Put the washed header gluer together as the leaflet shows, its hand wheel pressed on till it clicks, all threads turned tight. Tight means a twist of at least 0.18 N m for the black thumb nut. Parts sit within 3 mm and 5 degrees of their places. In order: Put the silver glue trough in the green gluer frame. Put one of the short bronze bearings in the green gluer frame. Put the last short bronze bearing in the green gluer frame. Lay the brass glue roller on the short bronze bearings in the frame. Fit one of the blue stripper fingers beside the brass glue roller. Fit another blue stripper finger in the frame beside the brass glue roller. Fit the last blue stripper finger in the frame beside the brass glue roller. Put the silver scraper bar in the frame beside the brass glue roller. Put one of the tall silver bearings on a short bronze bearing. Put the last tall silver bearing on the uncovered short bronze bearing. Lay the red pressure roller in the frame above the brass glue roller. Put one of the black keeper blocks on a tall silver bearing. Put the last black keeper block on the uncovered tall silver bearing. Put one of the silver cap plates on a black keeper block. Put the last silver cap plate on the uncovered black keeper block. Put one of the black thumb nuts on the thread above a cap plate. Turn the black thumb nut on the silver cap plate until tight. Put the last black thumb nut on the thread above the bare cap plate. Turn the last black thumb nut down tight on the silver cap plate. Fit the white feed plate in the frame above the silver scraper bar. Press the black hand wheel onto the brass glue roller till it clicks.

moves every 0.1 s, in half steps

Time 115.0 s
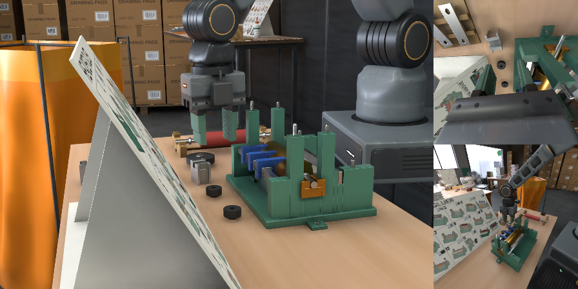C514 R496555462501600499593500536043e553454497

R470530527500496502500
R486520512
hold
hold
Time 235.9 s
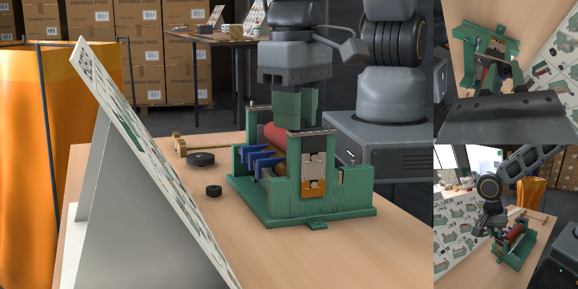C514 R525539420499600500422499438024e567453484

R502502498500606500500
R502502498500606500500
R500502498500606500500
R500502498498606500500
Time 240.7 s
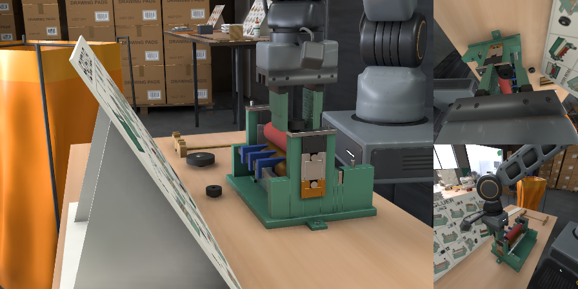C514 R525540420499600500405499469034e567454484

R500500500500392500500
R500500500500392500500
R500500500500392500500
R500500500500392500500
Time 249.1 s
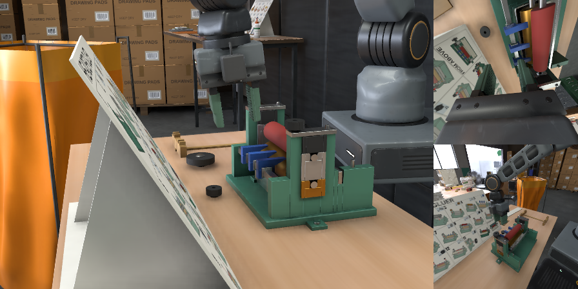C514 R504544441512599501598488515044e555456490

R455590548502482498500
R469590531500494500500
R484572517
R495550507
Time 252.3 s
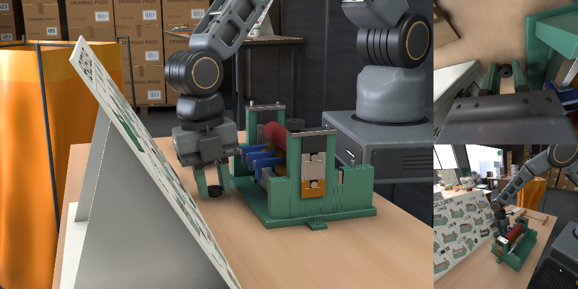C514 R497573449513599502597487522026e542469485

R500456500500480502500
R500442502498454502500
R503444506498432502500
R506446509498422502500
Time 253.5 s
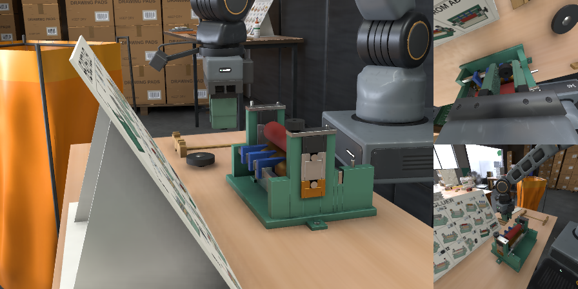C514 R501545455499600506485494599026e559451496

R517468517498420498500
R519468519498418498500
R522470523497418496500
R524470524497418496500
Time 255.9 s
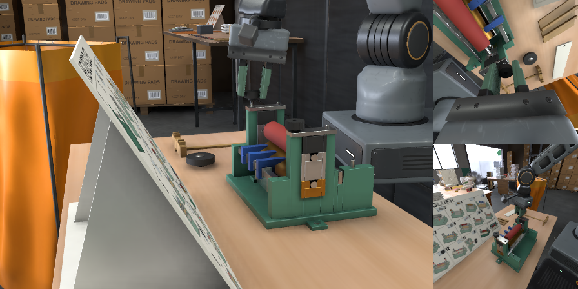C514 R514536468487599501401487507026e577442510

R500506500
R500508500
R502508500
R500508500
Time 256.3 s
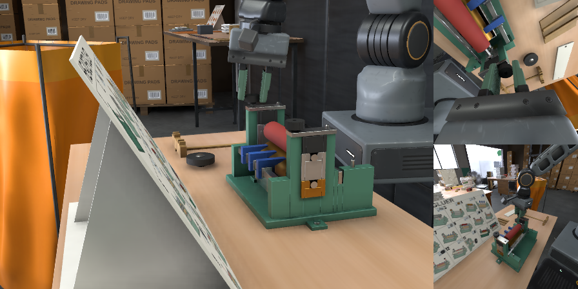C514 R514538467487599501401487507026e576442510

hold
R500502500
hold
hold
R500502500500500500511
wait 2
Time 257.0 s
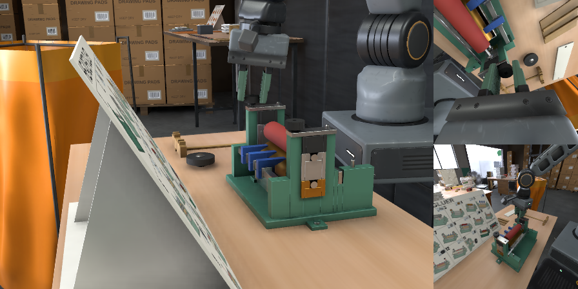C514 R513538467487599501401487507031e576442510

hold
hold
hold
R500500500501500496500
R500500500500500490500
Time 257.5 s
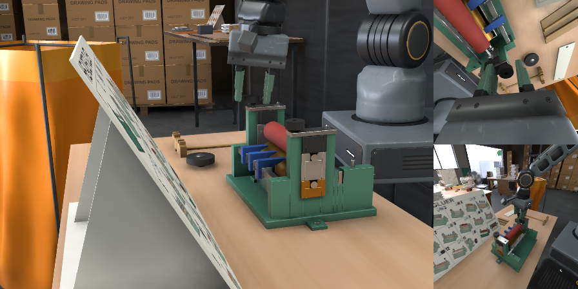C514 R514539467489599501401489507037e576442509

R500500502499500484500
R500500502497500482500
R500500500498500486500
hold
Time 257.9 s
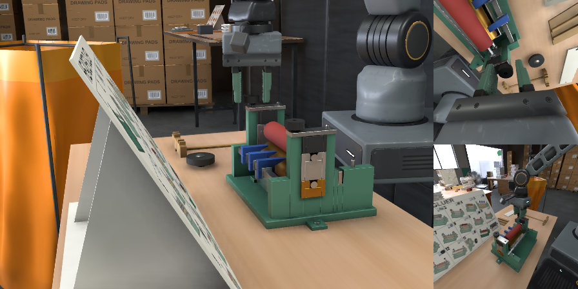C514 R514539468499600500400499507037e573443508

hold
hold
R500500500500498500497
R500500500500492500500
R500500500500472500500
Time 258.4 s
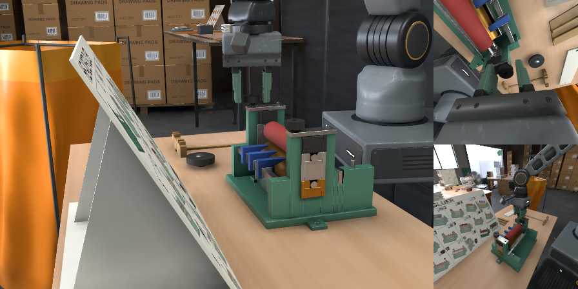C514 R514539468500600500400499504036e572443508

R500500500500446500500
R500500500500420500500
R500500500500404498500
R500500500500396498500
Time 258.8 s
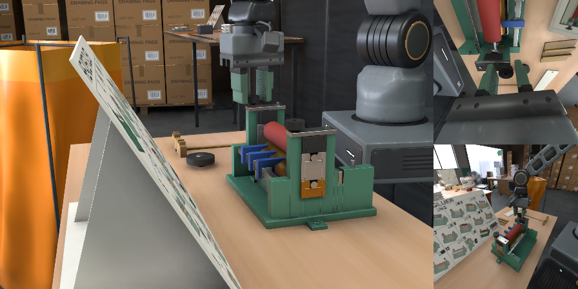C514 R514539468500600500412500453034e572443508

R500500500500394500500
R500500502500394500500
R500498502500392500500
R498500500500394500500
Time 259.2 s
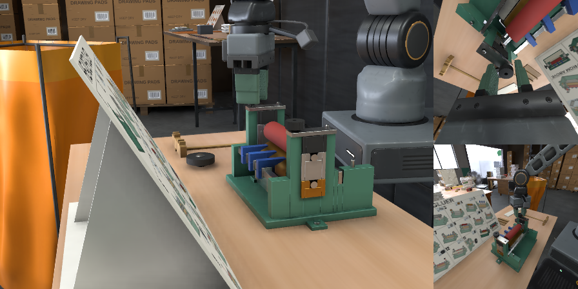C514 R514539468500600501471500404034e572443508

R500500500500396500486
R500500500500410500500
R500500500500432500500
R500500500500460500500
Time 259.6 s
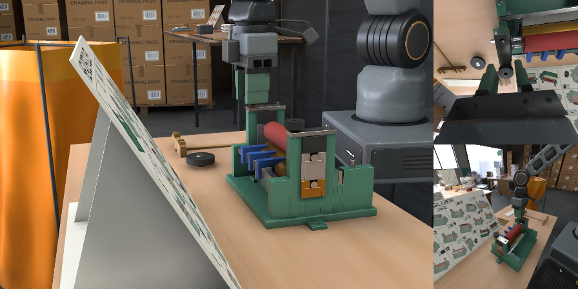C514 R514539468499600501534501406034e573443508

hold
hold
hold
hold
hold
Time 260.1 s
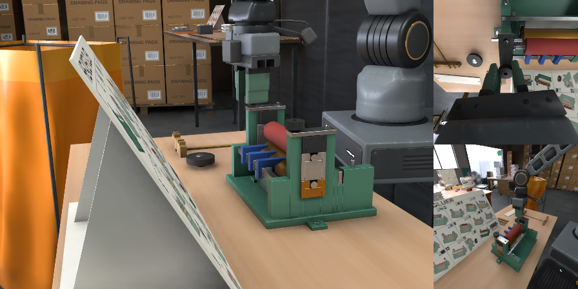C514 R514539468499600501540501409024e573443508

R500500500500526500500
R500500500500554500500
R500500500500580500500
R500500500500596500500
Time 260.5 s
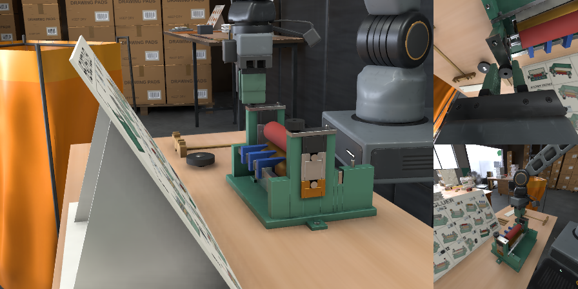C514 R514539468499600501498501400024e572443508

R500500500500604500500
R500500500500606500500
R500500500500606500500
R500500500500606502500
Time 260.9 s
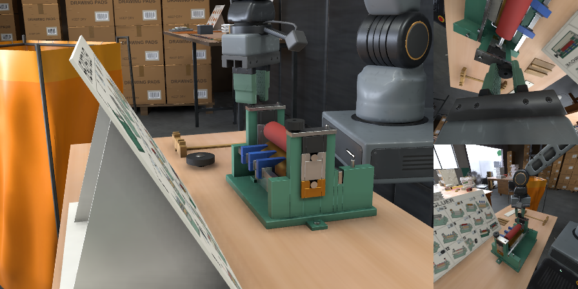C514 R514539468500600501429500430024e572443508

R500500500500606502500
R500500500500606500500
R500500500500606500500
R500500502500606500500
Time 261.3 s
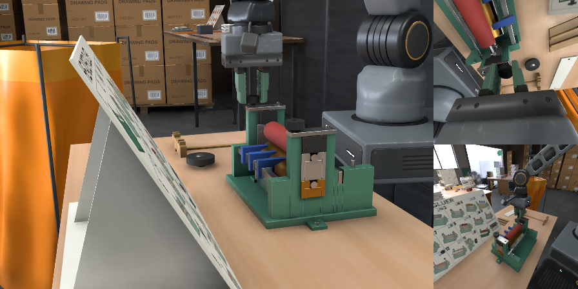C514 R514539468500600500400500500024e572443508

R500500502500604500500
R500500500500606500500
R500500500500606502500
R500500500500606502500
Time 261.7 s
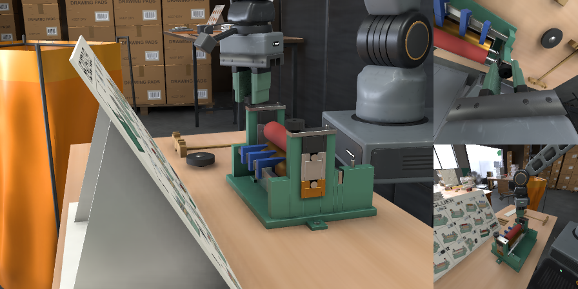C514 R514539468500600500429500570024e572443508

R500500500500606500500
R500500500500606500500
R500500500500606502500
R500500500500606502500
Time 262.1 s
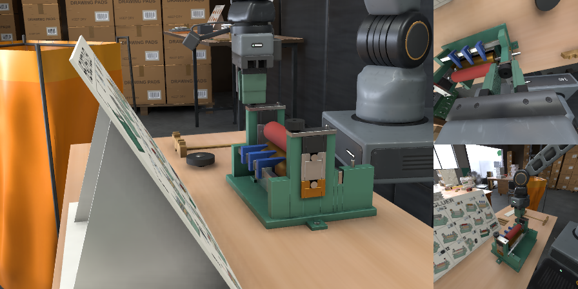C514 R514539468499600500498500600024e572443508

R500500500500606500500
R500500500500606500500
R500500500500606500500
R500500500500606500500
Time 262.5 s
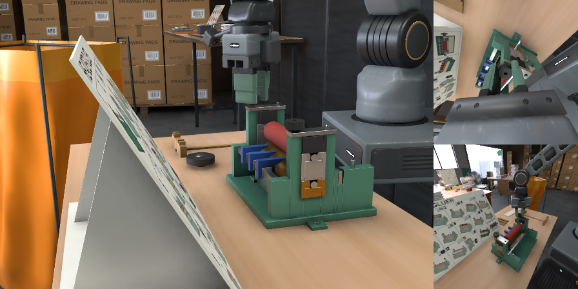C514 R514539468500600500569501572024e572443508

R500500500500606502500
R500500500500604502500
R500500502500606500500
R500500502500606500500
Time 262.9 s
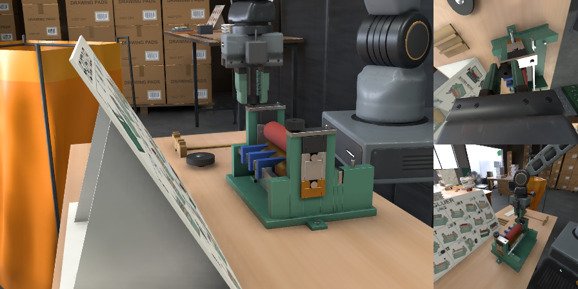C514 R514539467499600500600501504024e572443508

R500500502500606500500
R500500502500602500500
R500500502500588502500
R500500502500568502500
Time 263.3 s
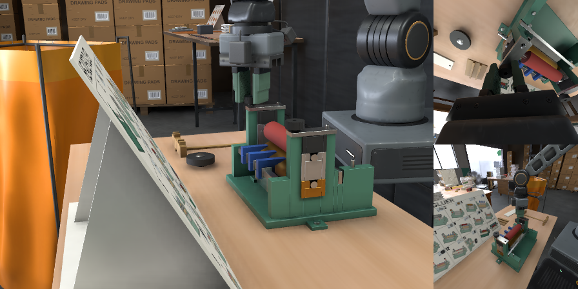C514 R514539468499600500580501440024e572443508

R500500502500540500500
hold
hold
hold
R500500502502498500510
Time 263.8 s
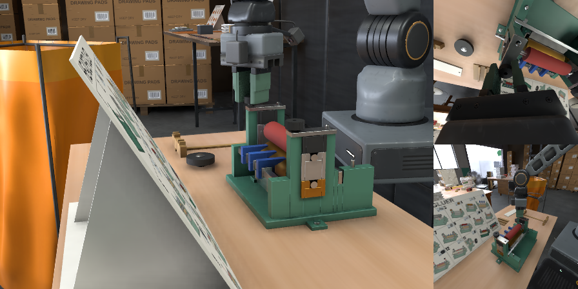C514 R513539468499600500572500431024e572443508

R500500502502492500500
R500500502500470500500
R500500500500446500500
R500500498500420500500
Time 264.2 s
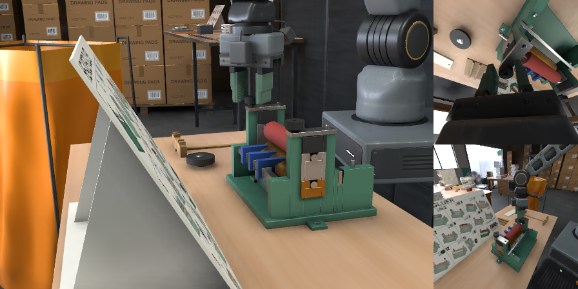C514 R514539468499600500588501453034e572443508

R500500500500402500500
R500498500500396500500
R500498500500396500500
R500500500500396498500
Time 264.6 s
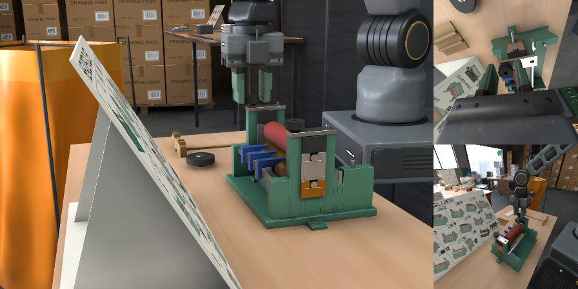C514 R514539468499600500596501527034e573443508

R500500500500394498500
R500500500500394500500
R500500500500396500500
R500500500500396500500
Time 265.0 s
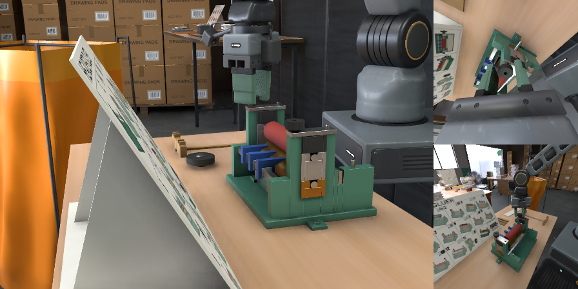C514 R514539468499600500550501586034e572443508

R500500500500394498500
R500500500500394498500
R500500500500394500500
R500500500500396500500
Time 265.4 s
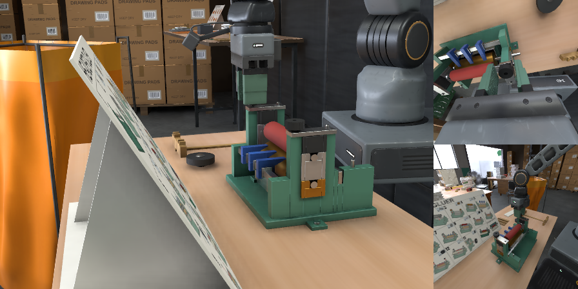C514 R514539468500600500476500597034e572443508

R500500500500396500500
R500500500500394500500
R500500502500394500500
R500500502500396500500
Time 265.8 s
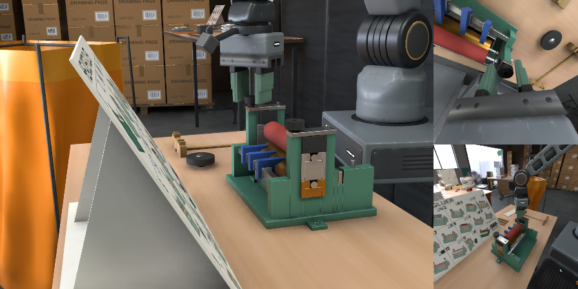C514 R514539468499600500415500552034e572443508

R500500500500396498500
R500500500500394498500
R500500500500394500500
R500500500500396500500
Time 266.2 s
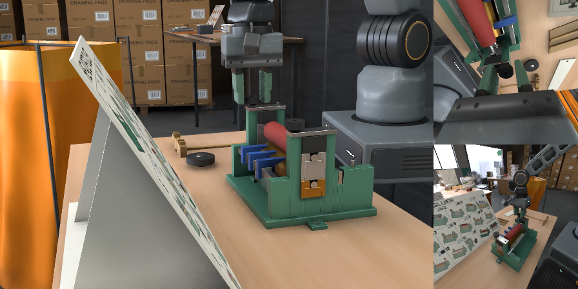C514 R514539468500600500402500478034e572443508

R500500500500396500500
R500500500500394500500
R500498500500394500500
R500498500500394500500
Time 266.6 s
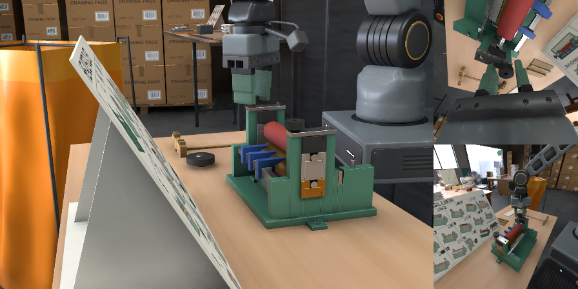C514 R514539468499600501445500416034e572443508

R500500500500396500500
R500500500500394500500
R500500500500396500486
R500500500500412498500
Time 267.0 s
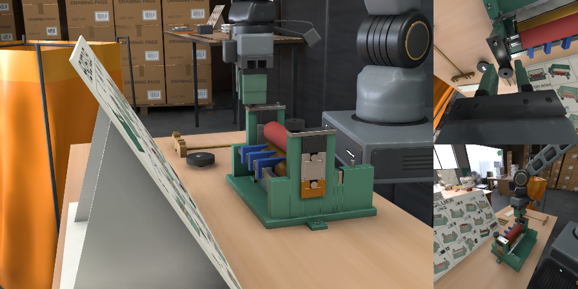C514 R514539468499600500518501402034e573443508

R500500500500432498500
R498500500500462500500
hold
R500500500500498500500
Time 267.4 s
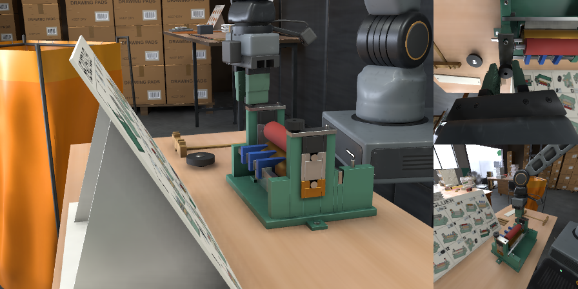C514 R514539468499600501540501409025e572443508

hold
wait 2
R500500500500526500500
R500500500500554500500
R500500500500580500500
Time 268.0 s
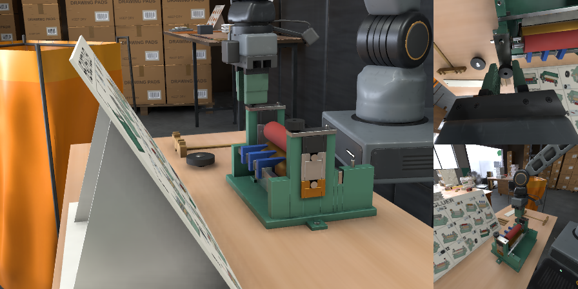C514 R514539468499600501523501403025e572443508

R500500500500596502500
R500500500500606502500
R500500500500606500500
R500500500500606500500
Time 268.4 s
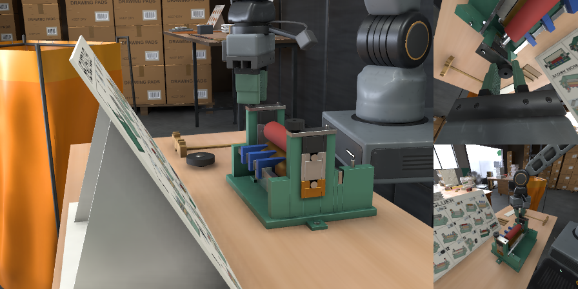C514 R514539468500600500451500413025e572443508

R500500500500606500500
R500500500500606500500
R500500500500606502500
R500500500500606502500
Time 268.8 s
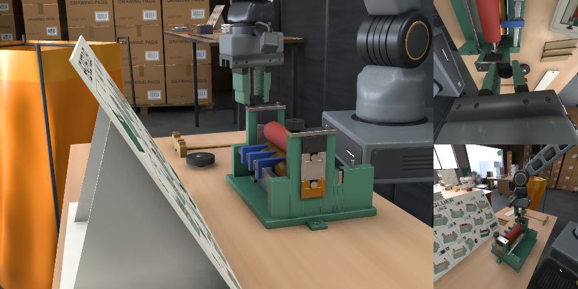C514 R514539468500600500404500471025e572443508

R500500500500606500500
R500500500500606500500
R500500500500606500500
R500500500500606500500
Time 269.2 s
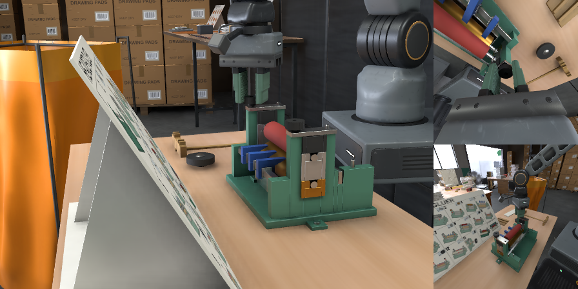C514 R514539468500600500412500547025e572443508

R500500500500606502500
R500500500500606502500
R500500500500606500500
R500500500500606500500
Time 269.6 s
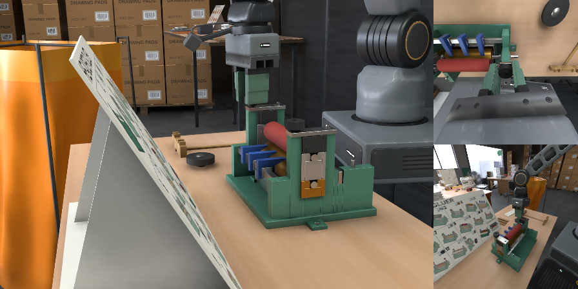C514 R514539468500600500470500595025e572443508

R500500500500606500500
R500500500500604500500
R500500500500606500500
R500500500500606500500
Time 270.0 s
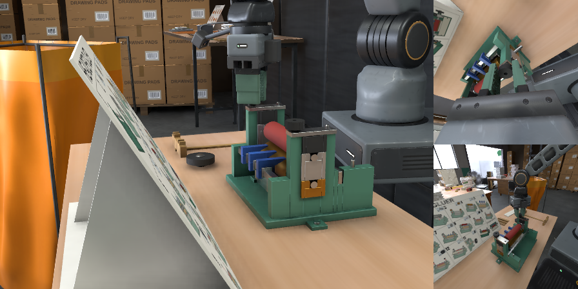C514 R514539468500600499545501589025e572443508

R500500500500606500500
R500500500500606502500
R500500500502606502500
R500502500500606500500
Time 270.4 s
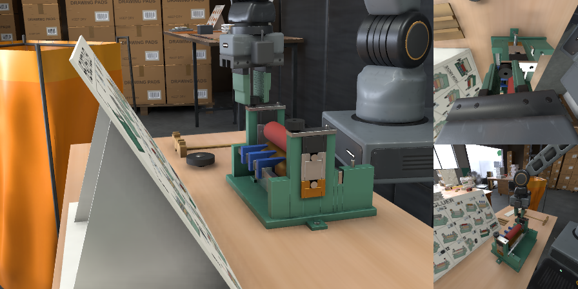C514 R514539468499600500595501532025e572443508

R500502500500604500500
R500502500500606500500
R500502500500604500500
R500502500500588500500
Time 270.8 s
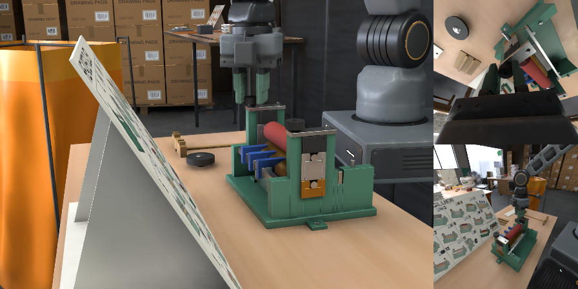C514 R514539468499600500590501457025e572443508

R500500500500568500500
R500500500500540500500
hold
hold
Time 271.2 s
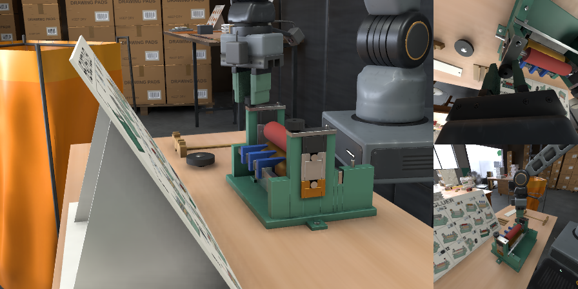C514 R514539468499600500572500430025e572443508

hold
R500500500500498500510
R500500500500492500509
R500500500500470500500
R500500500500446500500
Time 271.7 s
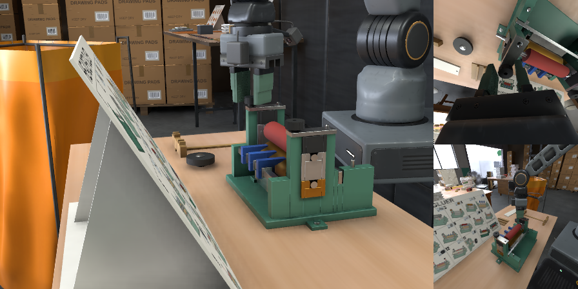C514 R514539468499600500578501438035e572443508

R500500500500422500500
R500500500500404500500
R500500500500398500500
R500500500500394500500
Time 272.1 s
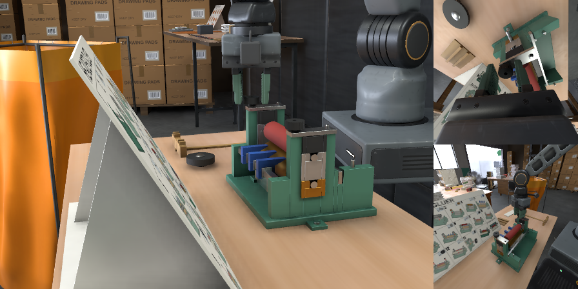C514 R514539468499600500600501497034e572443508

R500500500500394500500
R500500500500394498500
R500500502500394498500
R500500502500396500500
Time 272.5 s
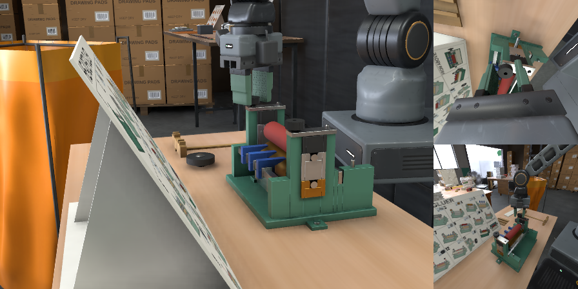C514 R514539468500600500573500568034e572443508

R500500500500396500500
R500500500500394500500
R500500500500394498500
R500500500500394498500
